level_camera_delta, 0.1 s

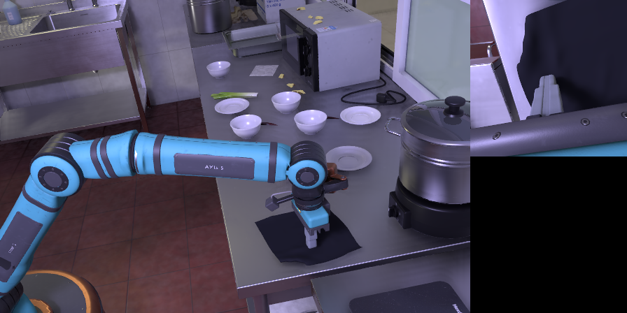R 85 769 819, 0 100 1, -27 -1 96, 0. Camera 800, -7 52 85, 99 13 0

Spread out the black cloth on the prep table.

R469499522500512500500
